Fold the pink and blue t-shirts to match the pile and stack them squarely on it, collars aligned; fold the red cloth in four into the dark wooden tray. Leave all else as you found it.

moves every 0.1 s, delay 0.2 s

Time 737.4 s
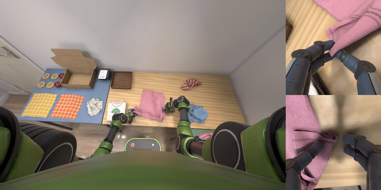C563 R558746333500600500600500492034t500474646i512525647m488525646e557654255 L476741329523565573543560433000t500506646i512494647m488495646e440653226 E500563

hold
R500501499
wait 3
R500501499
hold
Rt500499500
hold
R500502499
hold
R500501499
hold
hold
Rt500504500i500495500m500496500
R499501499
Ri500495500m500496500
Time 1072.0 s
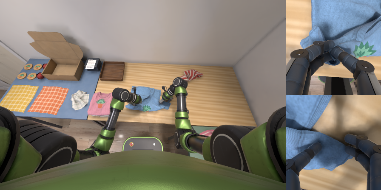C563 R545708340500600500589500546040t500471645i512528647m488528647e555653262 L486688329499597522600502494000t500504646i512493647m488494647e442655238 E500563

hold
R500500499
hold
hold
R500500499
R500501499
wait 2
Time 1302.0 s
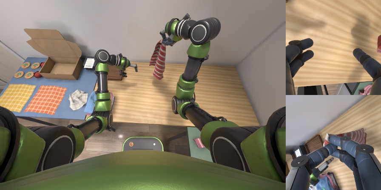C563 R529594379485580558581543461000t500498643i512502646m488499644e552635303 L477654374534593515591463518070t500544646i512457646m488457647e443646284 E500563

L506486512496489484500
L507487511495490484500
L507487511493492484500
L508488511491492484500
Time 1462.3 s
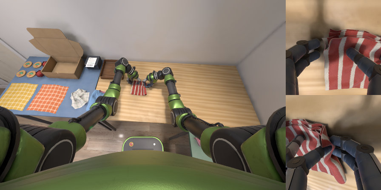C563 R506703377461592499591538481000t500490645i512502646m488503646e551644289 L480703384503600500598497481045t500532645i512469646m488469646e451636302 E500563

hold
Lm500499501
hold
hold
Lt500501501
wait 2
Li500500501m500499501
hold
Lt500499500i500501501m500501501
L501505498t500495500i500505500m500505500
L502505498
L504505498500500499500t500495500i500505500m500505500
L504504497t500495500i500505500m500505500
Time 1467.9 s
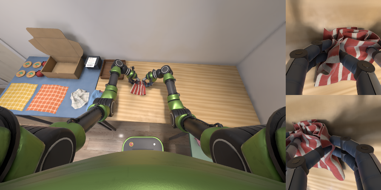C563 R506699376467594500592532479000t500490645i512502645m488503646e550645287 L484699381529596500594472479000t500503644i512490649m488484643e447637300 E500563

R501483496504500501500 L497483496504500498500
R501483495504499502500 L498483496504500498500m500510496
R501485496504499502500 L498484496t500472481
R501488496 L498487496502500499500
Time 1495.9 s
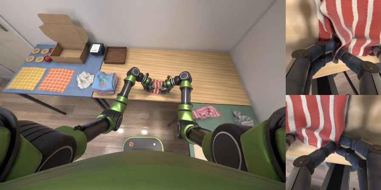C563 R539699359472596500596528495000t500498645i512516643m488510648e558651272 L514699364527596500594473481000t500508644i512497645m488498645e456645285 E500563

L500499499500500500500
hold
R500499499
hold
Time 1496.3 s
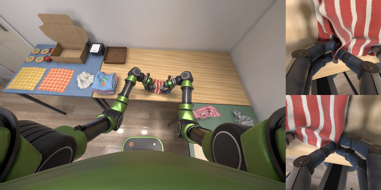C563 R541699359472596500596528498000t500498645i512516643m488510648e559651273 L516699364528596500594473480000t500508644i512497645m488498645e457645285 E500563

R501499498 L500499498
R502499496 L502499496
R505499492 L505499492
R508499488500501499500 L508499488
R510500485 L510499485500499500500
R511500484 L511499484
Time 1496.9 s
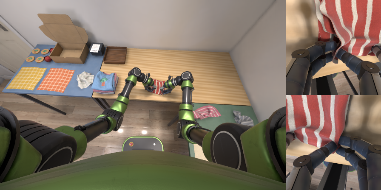C563 R542699358472596500596528498000t500498645i512516643m488510648e559651272 L517699363528596500594473481000t500508644i512497645m488498645e457645285 E500563

R512499484500501500500 L511500484
R512499484 L511499484
R512499484500501500500 L511500484
R511499484 L511499483500499500500
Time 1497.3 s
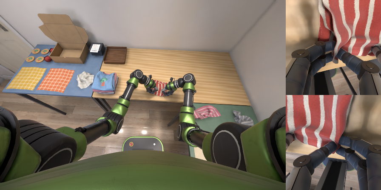C563 R545699354472596500596528497000t500498645i512516643m488510648e559652268 L520699359528596500594473481000t500508644i512497645m488498645e457647281 E500563

R511499484500501499500 L511499484
R511500484 L511499483
R511499486 L510500485
R509500488 L509499488
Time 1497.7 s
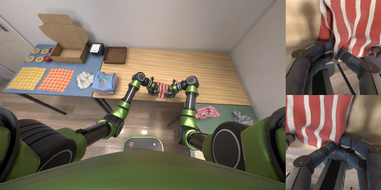C563 R549699349472596500596528496000t500498645i512516643m488510648e559653264 L524699354528596500595473482000t500508644i512497645m488498645e458648277 E500563

R506499491 L506499491
R504499495500501500500
hold
hold
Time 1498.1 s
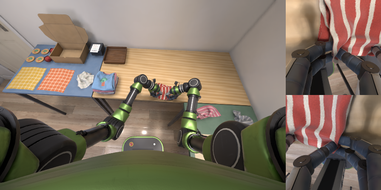C563 R552699345473596501596527495000t500498645i512516643m488510648e559653261 L527699350528596500595473482000t500508644i512497645m488498645e458649275 E500563

hold
B499500500
B490498500
B475495500
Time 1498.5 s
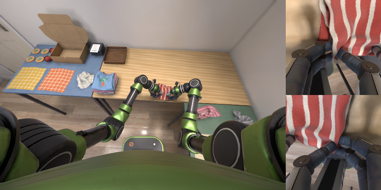C563 R553699345473596501596527495000t500498645i512516643m488510648e559653261 L528699350528596500595473482000t500508644i512497645m488498645e458649275 E500563

B461492500
B456491500
B459491499
B472494499
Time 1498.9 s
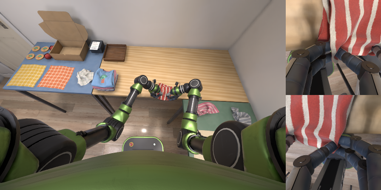C563 R553699343473596501596527494000t500498645i512516643m488510648e559653260 L528699348528596500595473482000t500508644i512497645m488498645e458649274 E500563

hold
R498503507
hold
hold
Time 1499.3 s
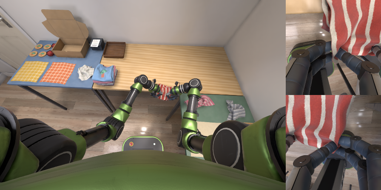C563 R552699347472596502596528495000t500498645i512516643m488510648e558654264 L527699351527596501595473482000t500508644i512497645m488498645e457649278 E500563

R500497495500500500500
hold
hold
hold
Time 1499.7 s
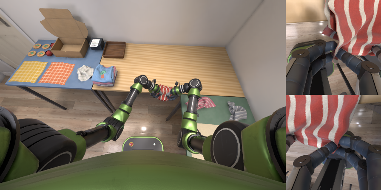C563 R553699344473596501596527494000t500498645i512516643m488510648e559653260 L528699349528596500595473482000t500508644i512497645m488498645e458649274 E500563

R500501502
L499500501
hold
hold
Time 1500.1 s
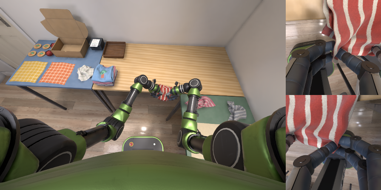C563 R552699345473596500596527494000t500498645i512516643m488510648e559653261 L528699350528596500595473482000t500508644i512497645m488498645e458649274 E500563

R500499498500499500500
R500499499500498500500 L500499500
R500499500500496500500
R501499499500494500500
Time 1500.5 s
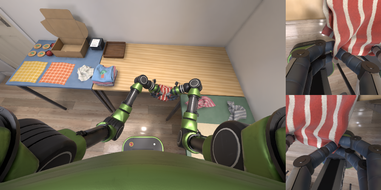C563 R553699345472596500596528495000t500498645i512516643m488510648e559653261 L528699350528596500595473482000t500508644i512497645m488498645e458649275 E500563

R501499499500493500500 L501499500
R501499498500493500500
R501499498500493500500 L501499500
R501499498500493500500
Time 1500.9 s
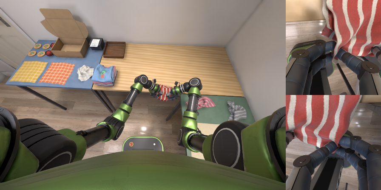C563 R553699345472596499596528501000t500498645i512515643m488510648e559653262 L528699350528596500595473482000t500508644i512497645m488498645e458649275 E500563

R501499499500494499500 L501499500
R501499499500495499500
hold
hold
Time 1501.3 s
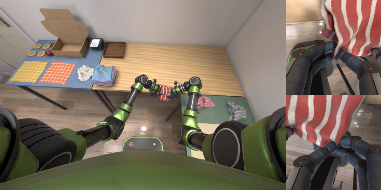C563 R553699344473596497596528508000t500498645i512516643m488510648e560653265 L529699350528596500595473482000t500508644i512497645m488498645e458649275 E500563

hold
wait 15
R500499499500502500500 L499500500500501500500
R500500499500503500500 L499500501500503500500
R500500499500506500500 L500500502500505500500
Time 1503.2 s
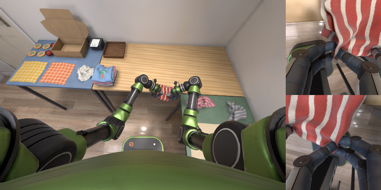C563 R553699344473596496596527510000t500498645i512516643m488510648e560653265 L529699350528596500595473482000t500508644i512497645m488498645e459649275 E500563

R499500499500508500500 L500499503500506500500
R499500499500509500500 L501499503500507500500
R500499499500510500500 L501500503500507500500
R500500499501510500500 L501500504500508500500
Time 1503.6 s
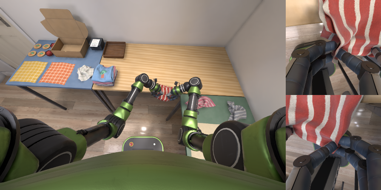C563 R553699344473596498596528503000t500498645i512516643m488510648e560653264 L529699351528596499594473477000t500508644i512497645m488498645e459648277 E500563

R500500499501510500500 L501500504500508500500
R499500499501510500500 L500500504500508500500
R499500498500510500500 L500499504500508500500
R499500498500510500500 L500500504500508500500
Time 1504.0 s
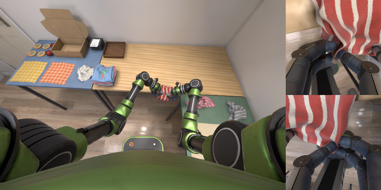C563 R554700344472596501596528493000t500498645i512516643m488510648e559653261 L530700352527596496591473469000t500508644i512497645m488498645e461646281 E500563

R500500499500510500500 L501499504500507500500
R500500499500508500500 L501500503500506500500
R500500499500506500500 L500500502500505500500
R499499499500504499500
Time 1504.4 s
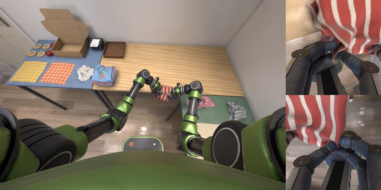C563 R553700344472596504594528482000t500498645i512515643m488510648e558654257 L530700354527596494588473462000t500508644i512497645m488498645e463644285 E500563

hold
L499499500
hold
hold
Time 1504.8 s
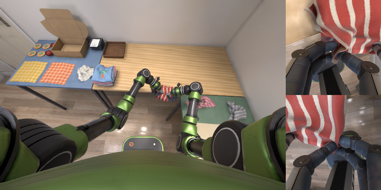C563 R553700344473596505594527478000t500498645i512515643m488510648e557654256 L530700354527596493587473459000t500508644i512497645m488498645e463642287 E500563

hold
L498498500504499500500t500477486i500515492m500516491
L496498500508498501500t500495496i500497499m500497498
L495498500508497502500t500517501i500482502m500480501
L494499500505497503500t500523502i500475502m500474502
L495499501501498504500t500528502i500471502m500470502
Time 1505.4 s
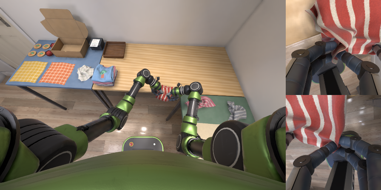C563 R553700344473596505594527478000t500498645i512515643m488510648e557654255 L530700355527596496587474459000t500508644i512497645m488498645e463643286 E500563

L496500501500498504500t500516501i500482501m500482501
L496499501499498504500t500506500i500491500m500491500
L496499500500497503500
L495499500500497503500
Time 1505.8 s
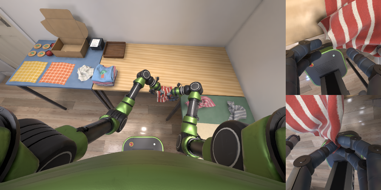C563 R553700344473596505594527478000t500498645i512516643m488510648e557654256 L528700355523597500589479460048t500534646i512469647m488469647e462644284 E500563

L495499500500497503500
L496499500500498503500
L496499500500498504500
L496499500499498504500
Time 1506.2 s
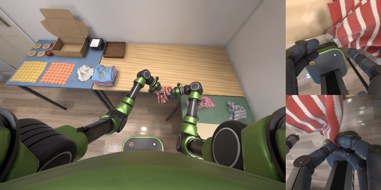C563 R553700344473596505594527478000t500498645i512516643m488510648e557654255 L527700356519598501591482463051t500535646i512467647m488467647e462644284 E500563

L496498500499498504500
L495498500500498503500
L495499500500497503500
L495499500500497503500
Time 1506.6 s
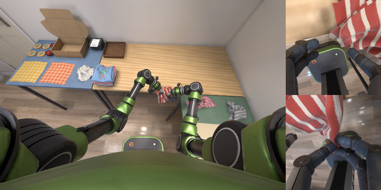C563 R553700344473596505594527478000t500498645i512516643m488511648e557654255 L526700356515599500593486465051t500535646i512467647m488467647e463644284 E500563

L496499500500497503500
hold
hold
L499499499500500501500
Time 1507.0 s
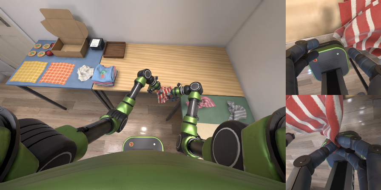C563 R553700344473596505594527478000t500498645i512516643m488511648e557654255 L524699356512599500594489468051t500535646i512467647m488467647e463644284 E500563

hold
hold
hold
hold
